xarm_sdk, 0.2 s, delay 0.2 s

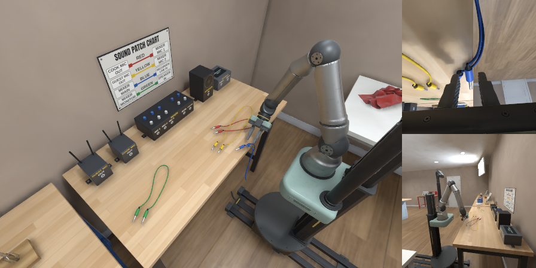R 371 66 37, -2 72 -70, -100 -3 0, 28. Base. Camera 130 800 878, 42 -52 -74, -77 -63 1
arm.set_servo_cartesian([371.5, 66.2, 36.8, 179.9, 45.9, -88.4])
arm.set_gripper_position(216)
base.move(0.0, 0.0, 0.0)

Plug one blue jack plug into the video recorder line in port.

arm.set_servo_cartesian([371.2, 81.5, 22.3, 180.5, 46.2, -88.1])
